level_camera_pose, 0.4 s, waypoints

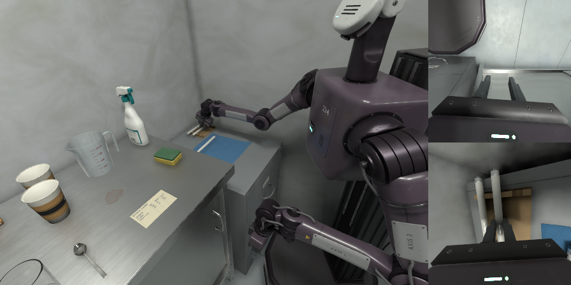R -141 667 1229, -28 89 35, 74 43 -51, 15. L 90 780 437, -17 98 -6, -58 -15 -80, 40. Base. Camera 1401, -5 54 84, 100 9 0
R465667557472589535574543449015 L522695359483598494442485420040 B500500500

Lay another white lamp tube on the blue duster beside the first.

R466661555472590535574543449013 L522695359482598494443484419040
